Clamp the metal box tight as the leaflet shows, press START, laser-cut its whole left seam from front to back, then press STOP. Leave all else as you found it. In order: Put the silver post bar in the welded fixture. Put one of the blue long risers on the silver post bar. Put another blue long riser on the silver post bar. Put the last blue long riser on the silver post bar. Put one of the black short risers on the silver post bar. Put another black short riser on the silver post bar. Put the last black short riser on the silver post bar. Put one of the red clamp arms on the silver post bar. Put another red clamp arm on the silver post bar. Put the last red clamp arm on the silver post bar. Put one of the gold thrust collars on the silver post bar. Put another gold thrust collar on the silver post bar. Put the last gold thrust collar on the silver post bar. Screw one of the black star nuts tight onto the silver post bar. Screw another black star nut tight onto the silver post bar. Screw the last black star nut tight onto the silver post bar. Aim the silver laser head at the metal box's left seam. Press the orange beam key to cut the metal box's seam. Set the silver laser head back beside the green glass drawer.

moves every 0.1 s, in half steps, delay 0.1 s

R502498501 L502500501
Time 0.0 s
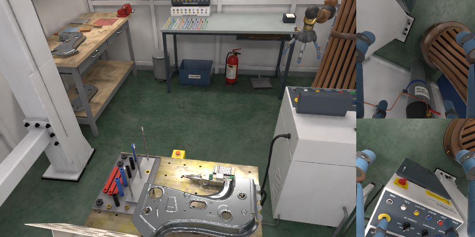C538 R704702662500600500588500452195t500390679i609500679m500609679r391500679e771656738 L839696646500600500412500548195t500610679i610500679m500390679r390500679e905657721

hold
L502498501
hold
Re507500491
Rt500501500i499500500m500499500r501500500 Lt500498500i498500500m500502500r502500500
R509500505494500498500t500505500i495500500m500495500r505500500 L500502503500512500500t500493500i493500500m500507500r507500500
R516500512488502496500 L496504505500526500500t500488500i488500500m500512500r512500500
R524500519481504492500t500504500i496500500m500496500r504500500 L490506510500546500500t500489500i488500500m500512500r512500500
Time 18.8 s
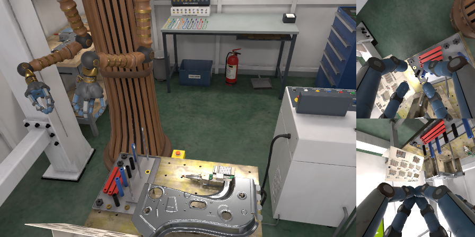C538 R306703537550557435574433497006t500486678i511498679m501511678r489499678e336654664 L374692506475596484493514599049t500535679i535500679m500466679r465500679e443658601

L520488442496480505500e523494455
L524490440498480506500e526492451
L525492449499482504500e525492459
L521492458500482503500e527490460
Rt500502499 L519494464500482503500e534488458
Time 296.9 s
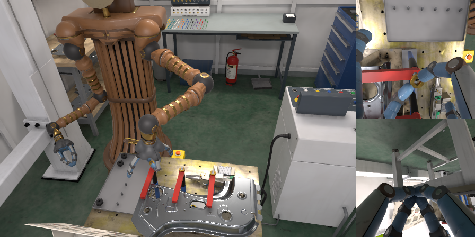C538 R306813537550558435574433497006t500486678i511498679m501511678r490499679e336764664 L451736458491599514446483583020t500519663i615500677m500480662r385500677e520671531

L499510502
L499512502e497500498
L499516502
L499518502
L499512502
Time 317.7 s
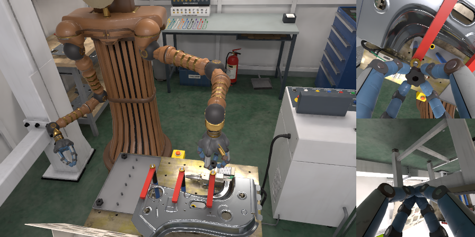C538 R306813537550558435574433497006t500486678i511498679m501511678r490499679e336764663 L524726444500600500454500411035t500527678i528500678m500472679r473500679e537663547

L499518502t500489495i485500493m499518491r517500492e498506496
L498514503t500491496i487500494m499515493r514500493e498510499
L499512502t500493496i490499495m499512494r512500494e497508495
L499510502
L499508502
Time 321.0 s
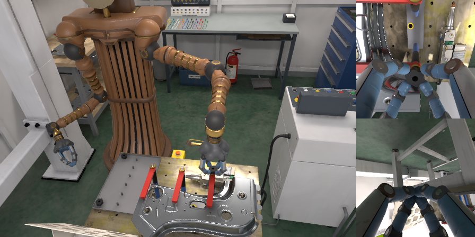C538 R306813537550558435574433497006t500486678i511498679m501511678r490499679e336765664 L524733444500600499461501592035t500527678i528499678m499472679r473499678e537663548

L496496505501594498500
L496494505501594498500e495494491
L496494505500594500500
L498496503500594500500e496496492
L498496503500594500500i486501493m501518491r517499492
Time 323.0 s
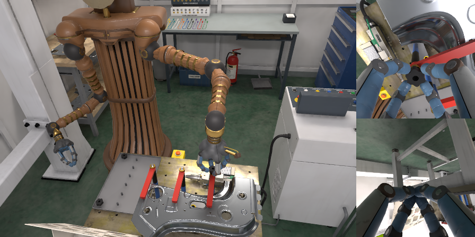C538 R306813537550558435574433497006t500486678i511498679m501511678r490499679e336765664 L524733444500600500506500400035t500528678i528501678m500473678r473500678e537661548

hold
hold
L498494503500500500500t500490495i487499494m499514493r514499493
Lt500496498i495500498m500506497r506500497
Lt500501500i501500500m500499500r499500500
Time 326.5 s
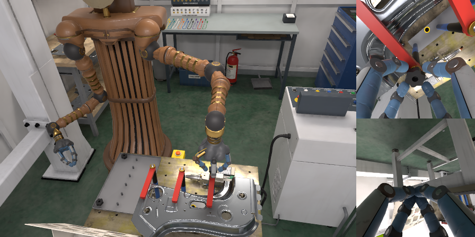C538 R306813537550558435574433497006t500486678i511498679m501511678r490499679e336764663 L524733444500600500400500493044t500532679i533500679m500468679r468500679e537664547

L498498503500410500500e497504495
L498498503500408500500
L499496502498410499500e498504499
L499498502498420499500
L499496502500436500500
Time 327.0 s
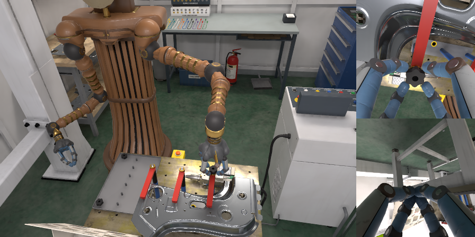C538 R306813537550558435574433497006t500486678i511498679m501511678r490499679e336764663 L524733444500600500439500421044t500532679i533500679m500468679r468500679e537666548

L498496503500464500500
L498498503
hold
hold
Lt500498500i497500500m500502500r502500500
Lt500495500i494500500m500505500r505500500
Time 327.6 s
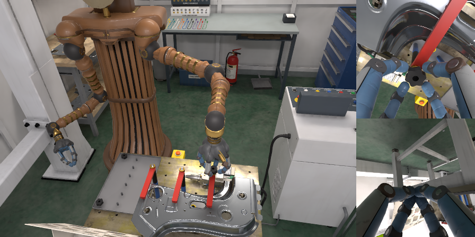C538 R306813537550558435574433497006t500486678i511498679m501511678r490499679e336764663 L524733444500600500453500412044t500532679i533500679m500468679r468500679e537666548

Lt500495500
Lt500499500i494500500m500505500r505500500
Li499500499m500505500r505500500
L498498503500504500500t500495498i494500497m500504498r504500498
L498498503500526500500t500490496i487500494m500510495r510500495e498492496
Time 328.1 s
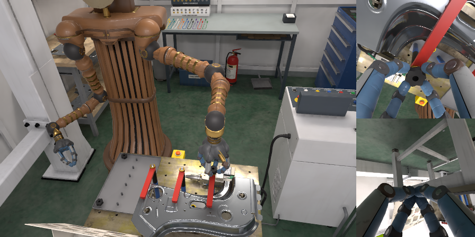C538 R306813537550558435574433497006t500486678i511498679m501511678r490499679e336764663 L524733444500600500452500412038t500530680i529500680m500473680r473500680e537666548

L499498502500550500500t500488495i484500493m500512493r512500493
L499496502500572500500i484501493m500513494r512500494
L498496503500586500500t500488494i482501491m500515492r514500492e498496499
L498496503500592500500t500487494i481501491m500517492r516500492
L498496503500592500500i480501490m500517491e498494499
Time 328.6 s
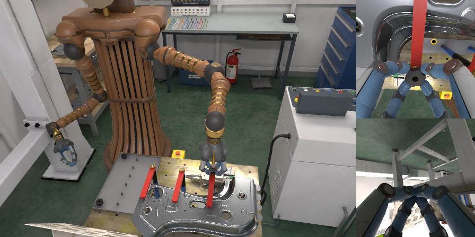C538 R306813537550558435574433497006t500486678i511498679m501511678r490499679e336765664 L524733444500600500410500455035t500528679i528499679m500473679r474500678e537665548

L498496503500592500500
L498496503500594500500
L498496503500594500500e497498495
L498496503500592500500
L498496503500592500500e496492492
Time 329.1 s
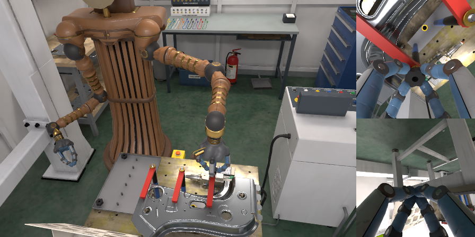C538 R306813537550558435574433497006t500486678i511498679m501511678r490499679e336764663 L524733444500600500409500542034t500527679i528499679m500473679r474499678e537664548

L498496503500594500500
L498496503500594500500
L498496503500592500500e497496495
L495496503501592498500
L495496503501592498500
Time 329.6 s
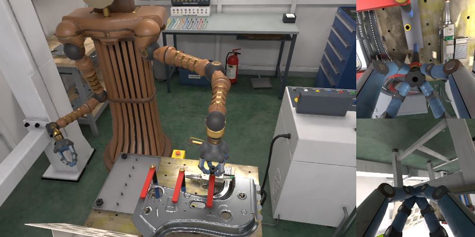C538 R306813537550558435574433497006t500486678i511498679m501511678r490499679e336764663 L524734444500600500476500597034t500527679i528499679m500473679r474499678e537663548

L496496505500592500500i481503491m502518491e498494496
L496496505500594500500
L496496505500594500500
L496496502500592500500e497498498
L496496502500592500500
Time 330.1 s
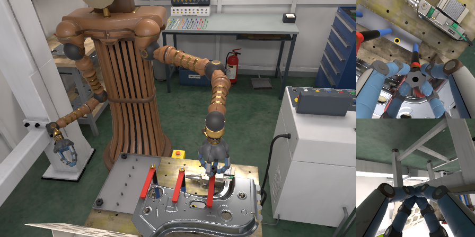C538 R306813537550558435574433497006t500486678i511498679m501511678r490499679e336764663 L524734444500600500560500580034t500527679i527499679m499473679r473500678e537662548

L496496505500594500500
L496496505500594500500e498498499
L496496505500592500500
L496496505501592498500
L498496503501592498500e495494493
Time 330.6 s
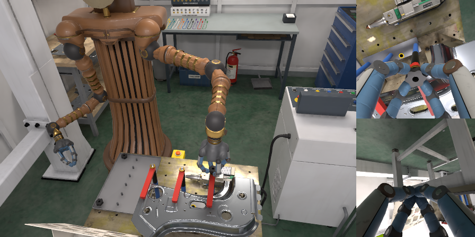C538 R306813537550558435574433497006t500486678i511498679m501511678r490499679e336764663 L524734444500600500600500503034t500527679i527499679m500473678r473500678e537662548

L498496503500592500500
L498496503500594500500
L499496504500594500500e498498499
L499496504500592500500
L499496504500592500500
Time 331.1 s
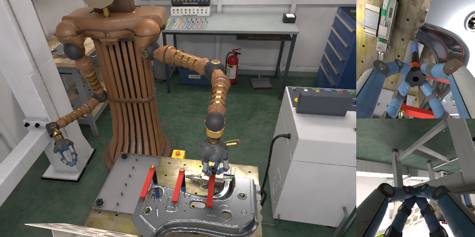C538 R306813537550558435574433497006t500486678i511498679m501511678r490499679e336765664 L524734443500600500565500424034t500527679i527500679m500473678r473500678e537661547

L499496504500590500500e498498499
L499496504500576500500
L499496504500558500500
L498496503500532500500
hold
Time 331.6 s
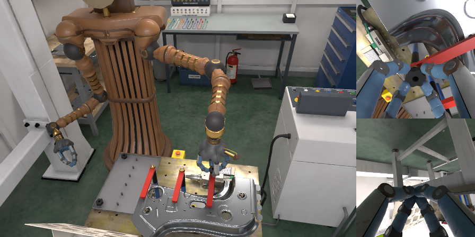C538 R306813537550558435574433497006t500486678i511498679m501511678r490499679e336764664 L524734444500600500501500400034t500528679i528500679m500474678r474500678e537661548

hold
Lt500490495i485502493m502514493r513500493
L499496504500500500500t500496499i494501498m501505498r505500498
Lt500501500i501500500m500499500r499500500
L499496504500494500500t500501500
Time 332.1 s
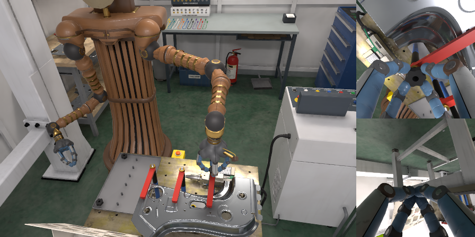C538 R306813537550558435574433497006t500486678i511498679m501511678r490499679e336764664 L524734444500600500499500400036t500529680i529500680m501473679r473500679e537661548

L500496503500472500500t500501500i501500500m500498500r498500500
L500498503500446500500t500501499i502499499m500498499r498500499e497500495
L499498502500426500500t500503499i503499500m500496500r497500500
L499496502500414500500m500497500r497500500e495498491
L498498503500410500500i502500500
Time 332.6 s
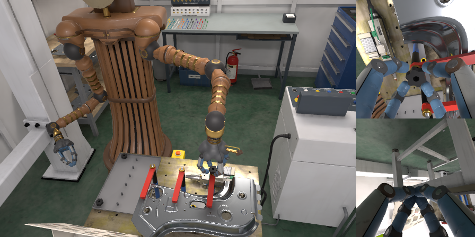C538 R306813537550558435574433497006t500486678i511498679m501511678r490499679e336764663 L524734444500600500551500414044t500532679i532499679m501469678r469500679e537661548

L498496503500408500500e496500492
L498498503500408500500t500499500
L499494502500408500500m499499500
L499496502500410500500e495502493
L499498502500410500500
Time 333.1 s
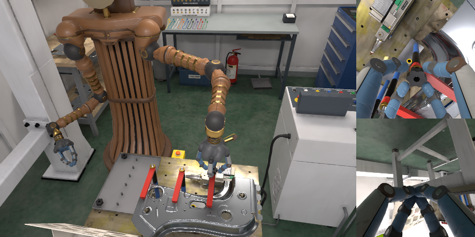C538 R306813537550558435574433497006t500486678i511498679m501511678r490499679e336764663 L524734444500600500599500484044t500532679i533500679m500468678r468500679e537662548

L497498500500408500500e497498498
Re498508499 L496498502500408500500
L498494503500410500500
L498496503500410500500
L500502503500408500500
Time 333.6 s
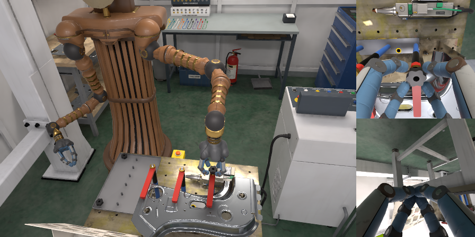C538 R306813537550558435574433497006t500486678i511498679m501511678r490499679e336764664 L524734444500600500575500566045t500532679i533500679m500468678r468500679e537662548

L500496500500408500500e497504500
L498496503500408500500
L498496503500408500500e497502495
L499498502500410500500
L499498502500410500500e497500498
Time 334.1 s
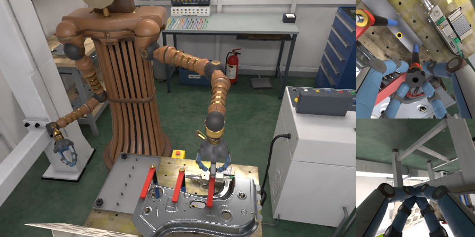C538 R306813537550558435574433497006t500486678i511498679m501511678r490499679e336764664 L524734444500600500497500600045t500532679i533500679m500468678r468500679e537663547

Rm499495498 L498498503500408500500
L498496503498408499500
L498496503498408499500e498508499
L499498502500410500500e497502500
L499498502499410502500
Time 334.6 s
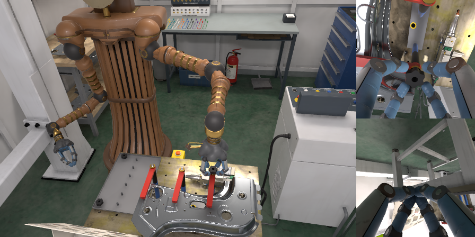C538 R306813537550557435574433497006t500486678i511498679m501511679r490499679e336764664 L524734444500600500421500561045t500532679i533500679m500468678r468500679e537663547

Rr505501497 L499498502500408500500e497502498
L498496503500408500500
L498494503500408500500
L498498503500410500500e497506498
Rm499496498r504501498 L499498502498410499500
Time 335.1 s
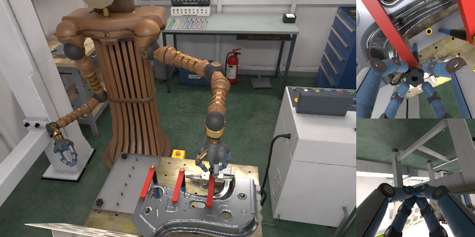C538 R306813537550558435574433497006t500486678i511498679m501511679r490499679e336764664 L524734444500600500403500477045t500532679i533500679m500468678r468500679e537665547

L499496502498408499500e498504499
L499498502500410500500
L499496502500422500500e497504500
L498498503500436500500
L498496503500464500500
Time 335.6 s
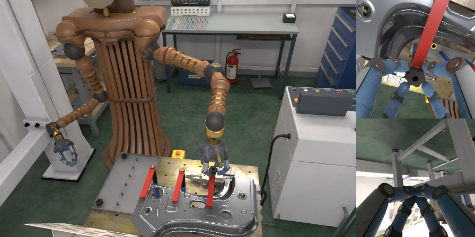C538 R306813537550558435574433497006t500486678i511498679m501511679r490499679e336764664 L524734444500600500447500415045t500532679i533500679m500468678r468500679e537666547

L499498502500488500500
hold
L498498503
Lt500498500i497500499m500501500r502500500
Lt500495500i494500499m500504500r505500500
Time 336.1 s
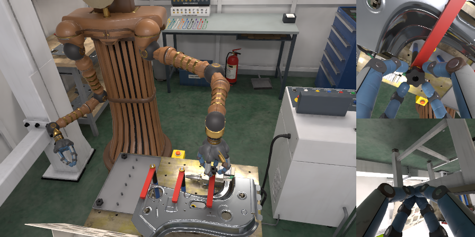C538 R306813537550558435574433497006t500486678i511498679m501511679r490499679e336764664 L524734444500600500451500413044t500532679i532500679m500468678r468500679e536666547

L499496502498502499500
Lt500498500i495500500m500504500r505500500
L498498503500500500500t500501500i501501500m500504500r505500500
Lm500504501r500501500
Rm500496498 L498498503500504500500t500498499i497501499m500501500r502500499
L499498502500524500500t500493497i490500496m500506496r507500496
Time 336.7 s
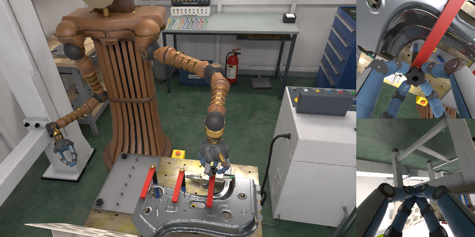C538 R306813537550557435574433497006t500486678i511498679m501511679r490499679e336764664 L524734444500600500450500413038t500530679i531500679m500473680r473500679e537666548

L499498502500550500500t500490496i486500494m500510494r513499494e498494499
L499498502500574500500t500489495i485500493m501513493r515499493
L498496503500588500500t500489495i484501493m501514493r516500493e498494499
L498496503500594500500t500489495i482501492m501516492r517500492
L499496502500596500500t500488494i481501491m500517491r517500491e497494495
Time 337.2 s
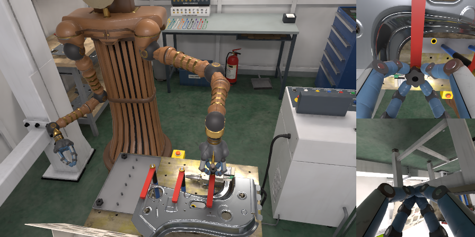C538 R306813537550558435574433497006t500486678i511498679m501511679r490499679e336764664 L524734444500600500409500458035t500527678i529499679m500473678r474500678e537665548

L499496502500594500500m500517492
Rr504500498 L498496503500594500500t500489495e498496499
L498496503500596500500
L498496503500596500500e497498495
L496496502500594500500
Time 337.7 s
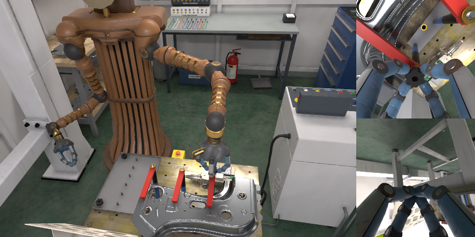C538 R306813537550558435574433497006t500486678i511498679m501511679r490499679e336764664 L524734444500600500411500546034t500527678i528499679m500473678r474499678e537664548

L496496502500594500500e497494495
L496496502500596500500
L498496503500596500500
L496496505500594500500e498496499
L496496505500594500500
